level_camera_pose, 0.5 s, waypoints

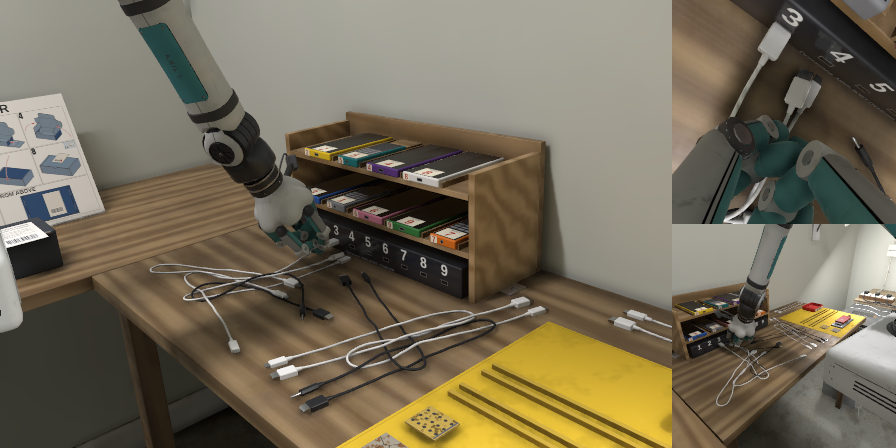R -66 423 1045, 42 86 28, 36 12 -93, 2, tips 0 -8 146, -21 7 90, 4 6 142, 11 1 116, 10 -9 114. Base. Camera 459, -2 34 94, 100 7 0
R483606511542586528536512407002t500500500i500500500m500500500r500500500l500500500 B500500500

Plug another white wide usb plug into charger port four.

R483606511542586528536512407015t500502499i501499504m510514504r498486484l506514486
